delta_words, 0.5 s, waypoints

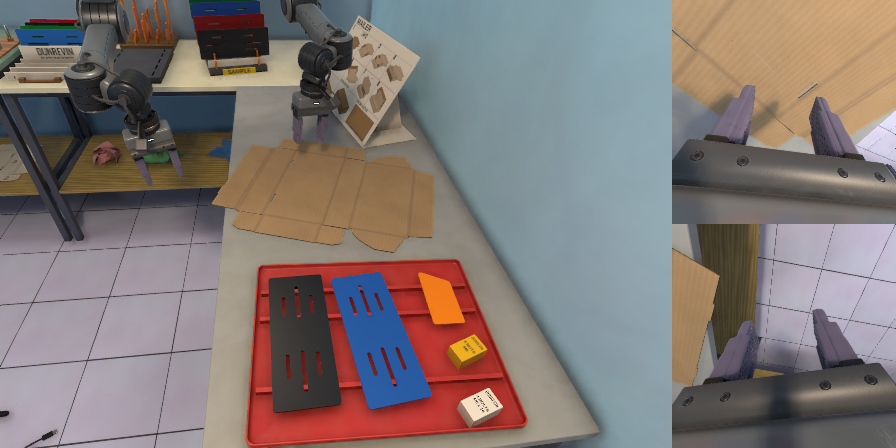R -381 572 809, 8 100 4, -88 9 -46, 60. L -47 571 1014, -8 100 -4, -88 -9 -46, 60. Base. Camera 657, 3 66 75, 100 -5 0

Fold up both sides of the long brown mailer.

R near 1 tipaway 0 L right 0 tipaway 0 B539448675
